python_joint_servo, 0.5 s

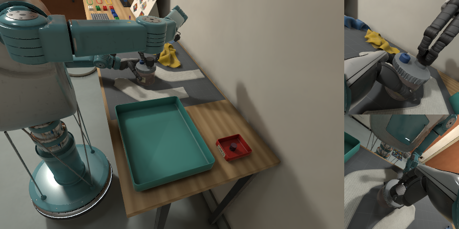R joints 93 11 -92 52 124 -95 -105, 502 -68 135, 0 -1 -100, -82 58 0, 33, tips 15 23 124, 22 72 126, 4 71 125. L joints 11 7 -38 102 -19 -31 103, 496 -41 43, 39 -84 -37, -91 -42 0, 87, tips 15 7 124, 22 -94 125, 5 -95 125. Torso joints 301. Base. Camera 50 -762 600, 49 52 -70, 80 -59 11
right.servo_j([1.622, 0.200, -1.608, 0.901, 2.163, -1.652, -1.825])
right.gripper.move(0.033)
right.move_thumb(0.015, 0.023, 0.124)
right.move_index(0.022, 0.072, 0.126)
right.move_middle(0.004, 0.071, 0.125)
left.servo_j([0.186, 0.118, -0.669, 1.780, -0.327, -0.533, 1.801])
left.gripper.move(0.087)
left.move_thumb(0.015, 0.007, 0.124)
left.move_index(0.022, -0.094, 0.125)
left.move_middle(0.005, -0.095, 0.125)
torso.move(0.301)
base.move(0.000, 0.000, 0.000)

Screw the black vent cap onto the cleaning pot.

right.servo_j([1.613, 0.189, -1.647, 0.880, 2.180, -1.627, -1.854])
right.gripper.move(0.018)
right.move_thumb(0.017, 0.044, 0.118)
right.move_index(0.021, 0.057, 0.122)
right.move_middle(0.004, 0.063, 0.123)
left.servo_j([0.183, 0.113, -0.667, 1.770, -0.335, -0.523, 1.802])
left.gripper.move(0.072)
left.move_thumb(0.014, -0.025, 0.127)
left.move_index(0.020, -0.066, 0.124)
left.move_middle(0.005, -0.080, 0.125)
